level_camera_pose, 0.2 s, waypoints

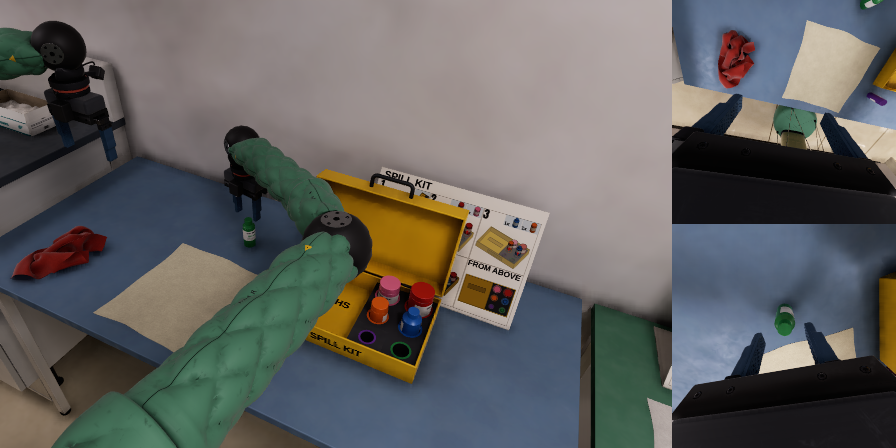R -197 756 1016, 0 100 1, 83 0 -56, 56. L -494 498 869, 0 100 0, 91 0 -40, 110. Base. Camera 1634, 4 61 79, 100 -6 0
R451689504500600501583500444056 L376624467500600500591500460110 B500500500

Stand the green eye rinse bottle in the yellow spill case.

R450696503500600500583500444056
